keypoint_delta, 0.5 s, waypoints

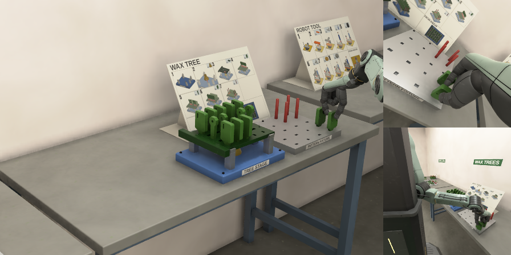R 532 792 2100, 0 100 7, -65 -5 76, 10, tips 20 35 149, 21 77 150, 8 53 89, -13 48 79. Base. Camera 863, 1 38 93, 100 -2 0

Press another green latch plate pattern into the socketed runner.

R502500500495500506505500494t499506500i501495500m500500500r500500500 B499500500
